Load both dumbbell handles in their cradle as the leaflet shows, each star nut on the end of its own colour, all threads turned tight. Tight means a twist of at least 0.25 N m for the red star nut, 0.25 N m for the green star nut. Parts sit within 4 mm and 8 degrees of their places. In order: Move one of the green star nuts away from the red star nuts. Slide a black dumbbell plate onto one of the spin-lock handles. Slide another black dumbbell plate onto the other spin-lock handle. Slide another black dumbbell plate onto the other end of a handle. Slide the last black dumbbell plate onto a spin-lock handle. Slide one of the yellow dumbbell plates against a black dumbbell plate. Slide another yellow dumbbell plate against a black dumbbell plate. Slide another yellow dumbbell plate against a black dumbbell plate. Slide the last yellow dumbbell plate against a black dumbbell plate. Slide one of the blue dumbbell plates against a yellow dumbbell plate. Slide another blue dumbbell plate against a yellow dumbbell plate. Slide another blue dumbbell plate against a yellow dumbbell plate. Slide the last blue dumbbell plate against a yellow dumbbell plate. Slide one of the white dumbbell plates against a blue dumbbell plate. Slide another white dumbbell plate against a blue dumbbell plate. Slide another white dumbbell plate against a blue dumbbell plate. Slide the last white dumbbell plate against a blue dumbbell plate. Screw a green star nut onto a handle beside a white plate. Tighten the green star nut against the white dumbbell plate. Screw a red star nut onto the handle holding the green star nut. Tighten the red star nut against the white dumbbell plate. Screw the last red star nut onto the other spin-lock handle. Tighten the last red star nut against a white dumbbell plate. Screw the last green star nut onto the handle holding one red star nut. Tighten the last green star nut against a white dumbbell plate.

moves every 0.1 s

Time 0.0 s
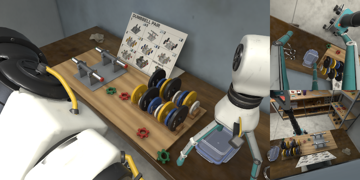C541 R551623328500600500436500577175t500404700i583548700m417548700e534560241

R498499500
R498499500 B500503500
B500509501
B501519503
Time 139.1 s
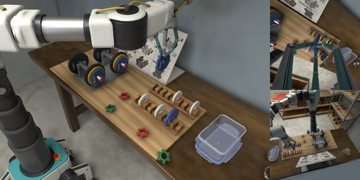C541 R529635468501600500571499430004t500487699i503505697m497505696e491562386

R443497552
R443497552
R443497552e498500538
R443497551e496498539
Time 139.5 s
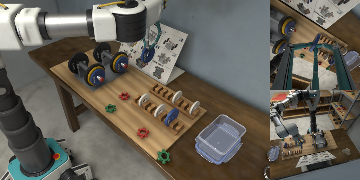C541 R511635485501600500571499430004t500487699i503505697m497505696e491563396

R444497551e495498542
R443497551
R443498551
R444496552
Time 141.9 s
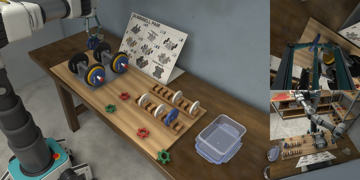C541 R429664562500600500571500430004t500487699i503505697m498505696e438578473

hold
hold
hold
hold
hold
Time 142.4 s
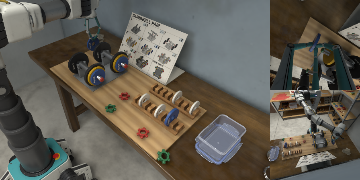C541 R429665562500600500571500430004t500487699i503505697m497505696e438579473

R499497498
hold
hold
hold
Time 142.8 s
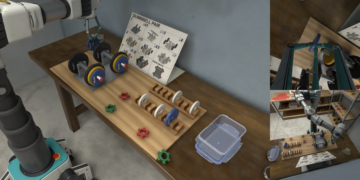C541 R429665561500600500571500430004t500487699i503505697m497505696e438579473

R502498490
R505499481501501501500
R509500473
R510500470501501502500
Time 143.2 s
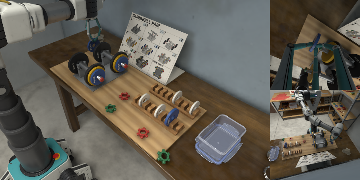C541 R431666556500600501571501429004t500487699i503505697m498505696e445579469

R510499474
R510498479
R510498484500500501500
R510498487
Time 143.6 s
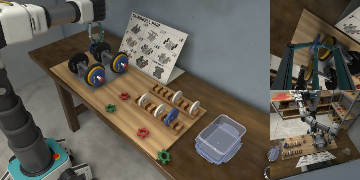C541 R434666550498600502570503429004t500487699i503505697m498505696e454579462

R511497486
R513499485t500516494i488490493m511490494
R510498487t500505498i496497498m504497498
R507497491t500499500i501500500m500501500
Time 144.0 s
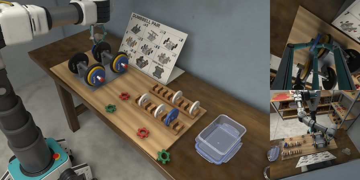C541 R438666546498600502570503429005t500485699i503505697m497506696e459579458

R502489496t500499500i501500500m499500500
R501482498i500501500
R501476498499500499500t500501499i500501500m499501500
R500474498498499498500t500498499i503502500m497502500
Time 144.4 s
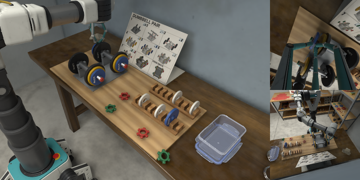C541 R439661545498600502570502429008t500484699i505506697m495507697e460577457

R502478496t500489500i513506501m488506501
R504485494498499498500t500484501i518509502m482508502
R507493491t500483501i520510502m479509502
R509497489t500484501i518509501m481509502
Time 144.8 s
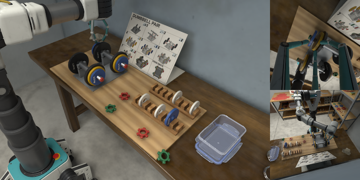C541 R441657543500600500571500430052t500465700i526517700m474516699e461574457

R509500489t500484500i517508500m483509501
R508504490t500488500i513507500m487507500
R506513493t500494500i508504500m492504500
R503522495
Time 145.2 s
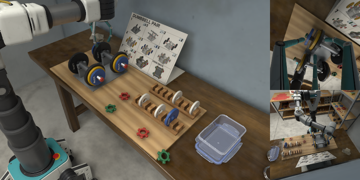C541 R444659540500600500571500430084t500451700i542524700m458524700e464574454

R502529497
R501530497
R504523494
R509514490
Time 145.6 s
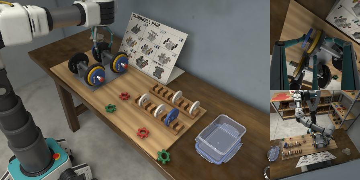C541 R445668539500600500571500430086t500448700i542524700m458525700e464579454

R512506485
R513502485t500503500
R506500492t500504499
R497499501
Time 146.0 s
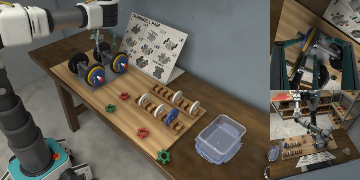C541 R448669536500600500571500430087t500447699i542524700m458525700e467579450

R494499505t500506500
hold
Rt500504500
hold
Rt500501500
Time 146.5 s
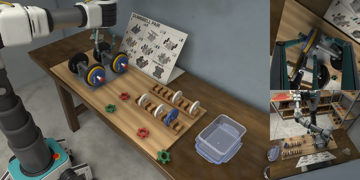C541 R447669537500600500571500430083t500453699i542524700m458525700e466579451

hold
hold
Rt500499500
R498499500
R498499501
Rt500499500
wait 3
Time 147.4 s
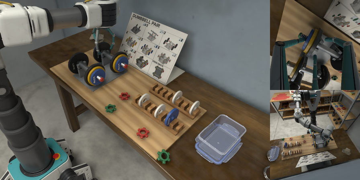C541 R447669537500600500571500430084t500451699i542524700m458525700e466580451

R499488500
R499475499t500503500i498499500m502498500
R502462495t500508500i493496500m507496500
R507458488t500512500i490494500m510494500
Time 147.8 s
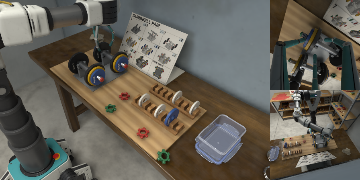C541 R447662536500600500571500430075t500456700i538522700m462522700e467577451

R517464474t500500499i490494500m511494500
R528475459t500495500i490494500m511494500
R538487445i489494500m511494500
R546494434i489494500m511494500
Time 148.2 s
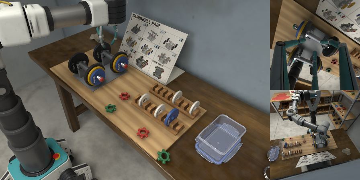C541 R457654524501600500571500430054t500454699i524514700m477514700e475571440

R551497428t500501500i494497500m505497500
R553498425t500509499i495497498m506497498
R553498423t500502500i498499500m502499500
R553499423t500505500i497498500m503498500
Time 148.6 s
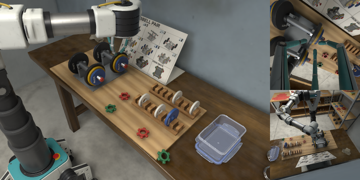C541 R474654501500600500571500430042t500459699i518511699m483510699e487571416

R553499423t500508501
R553499423t500512500e509497422
R554499423t500512500e504496423
R554499423t500512499e500494427
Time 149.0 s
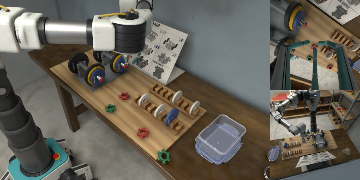C541 R492654477500600500571500430030t500473699i516509699m484509699e491570391

R554499423t500503499i496498499m504498499
R554498423t500508497i486492495m514492495
R553498423t500503501i500500501m499500501
R553498422t500501501i505503502
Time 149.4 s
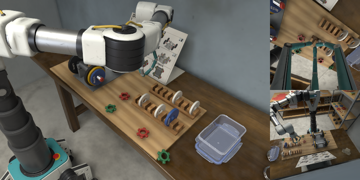C541 R510654453500600500571500430017t500480699i511506698m489506698e489568369

R554499422t500501502m492505503
R554499423
R553499425e485496460
R550501428
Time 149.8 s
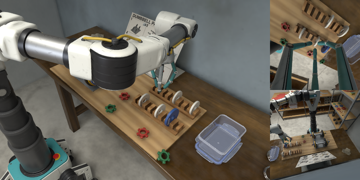C541 R528654429500600500571500430023t500482700i516509699m484509700e485568353

R543510438
R534521451
R522530468
R512532481
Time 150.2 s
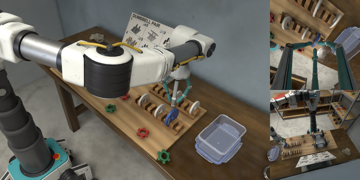C541 R539661414500600500571500430023t500482700i516509699m484509700e482569347

R504523491
hold
hold
R498500500
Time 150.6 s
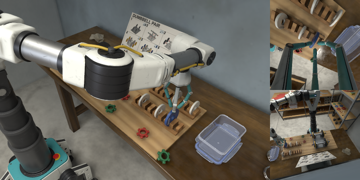C541 R540666412500600500571500430023t500482700i516509699m484509700e482570347

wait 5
R498498501
hold
hold
R499506500501500500500
R499514500t500503500i498499500m503498500
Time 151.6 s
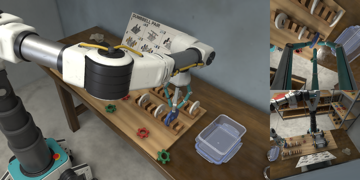C541 R539666413500600500571500430023t500482700i516509699m484509700e482570347

R499521500t500506500i496498500m505497500
R499521500t500506500i496498500m505497500
R499515500t500501500i496498500m505497500
Rt500505498i497497499m504497498
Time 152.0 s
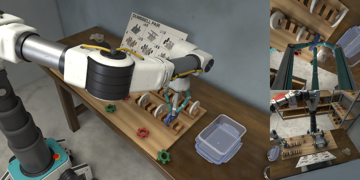C541 R540672413500600500571500430014t500486700i511508699m490507700e483572349

R498503500t500513495i489492495m512491494
Rt500521492i481487491m519487490
Rt500523491i479485489m520484489
Ri485485491m516484491
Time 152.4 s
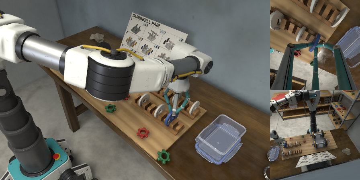C541 R540674413500600501571500430006t500488699i505506697m496506697e483573349

Rt500521492i486484492m515484492
Ri487484492m514483492
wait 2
R499497500i488483492m513482492
R499492500
R499481500
R499467500i488483492m512482492
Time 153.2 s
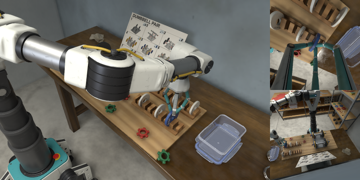C541 R540673413500600500571500430005t500487699i505505697m496505698e482572348

R498448501
R497435501i489482493m511482492
R492426505
R486425511
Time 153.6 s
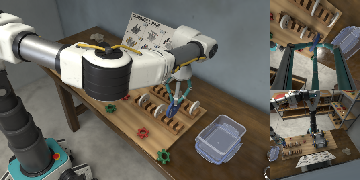C541 R539656413500600501571500430005t500486699i505505697m496505698e481568345

R475433520t500523491i491483492m510481492e500486499
R465444529e502487503
R454460538i491482493m509481493e503490506
R448474543e506494512
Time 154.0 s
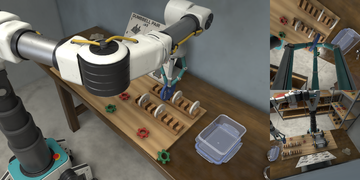C541 R530638421501600501571500430005t500486699i505504697m495504698e481564345

R443485547i492483494m508481493e507496514
R442492548
R441495549
R441497548i493482493m507481493
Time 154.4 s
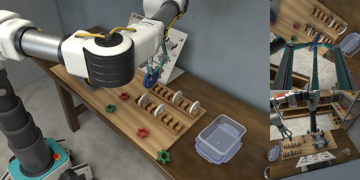C541 R513635435501600500571500430005t500485699i506504697m495504698e484563351

R441497548
R441497548
R441497548
R441497548e511498541
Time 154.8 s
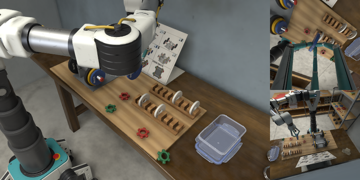C541 R495635450501600500571500430005t500485699i506503697m495504698e488563362

R441498548e510498545
R442497548e509498548
R442498548e507499554
R442498548e505499555
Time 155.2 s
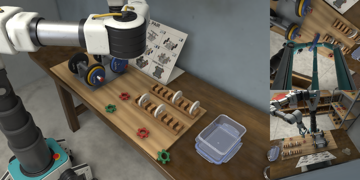C541 R477635465500600500571500430005t500485699i506503697m495504698e491562378

R442497549e502497559
R441497549t500525490i493483494m507482494
R441497548
R441497548
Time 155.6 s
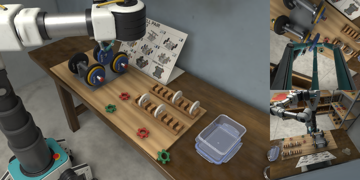C541 R459635481501600500571500430005t500485699i506503697m495504698e491562398

R441497548
R441497548
R441497548
R442497548e477497562
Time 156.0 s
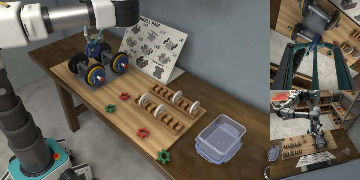C541 R441635496500600500571500430005t500485699i506503697m495504698e486562420

R442498548
R442498548
R441498548
R441499547
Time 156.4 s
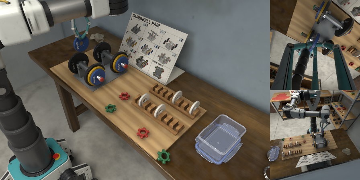C541 R423635511500600500571500430005t500485699i506503697m495504698e476561440

R442505547
R445514545
R452529539
R460543532
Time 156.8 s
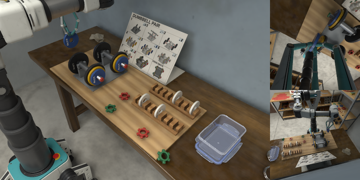C541 R406639525500600500571500430005t500485699i506503697m495504698e462564457

R472556522
R482561513
R491556506
R495545502
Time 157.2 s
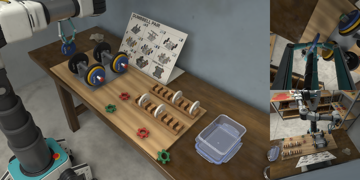C541 R398658531500600500571500430005t500485699i506503697m495504698e455574463

R498528500
hold
hold
Rt500526490m506482494
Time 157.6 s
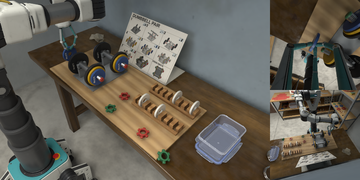C541 R398665531500600500571500430005t500485699i506503697m495504698e454578463

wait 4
R499498499
hold
hold
R502498491
R506499482500501501500
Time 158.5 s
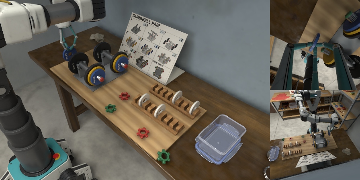C541 R398665531500600500571500430005t500485699i506503697m495504698e454578462

R510499474
R512499472501502501500
R512499475500501501500
R511498480
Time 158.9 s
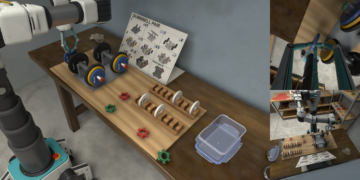C541 R402666523499600501570501429005t500485699i506503697m495504698e461578456

R510498485t500527489
R510498487
R512498487
R513499485t500520492i493490496m505487496
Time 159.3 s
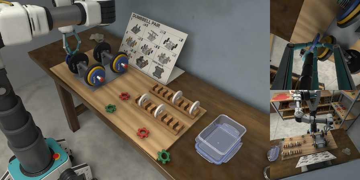C541 R406666518499600501570501429005t500485699i506504697m495504698e465578452

R510499488t500507498i498496499m501495499
R505498493t500499500i501500500m499500500
Rt500499500m499500500
R500498499t500499500i502501500m498501500
